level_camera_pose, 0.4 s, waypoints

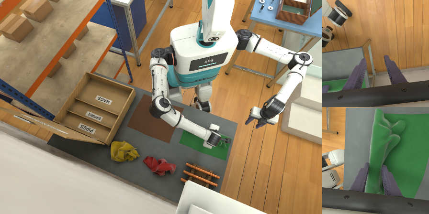R 274 1140 326, 15 92 36, -35 39 -85, 34. L 519 1075 361, 0 100 0, 92 0 -38, 50. Base. Camera 1983, -2 91 41, 100 2 0
R568785332515592536465539415034 L630769340500600500592500462050 B500500500

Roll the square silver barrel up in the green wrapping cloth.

R569785333524578558470563428025
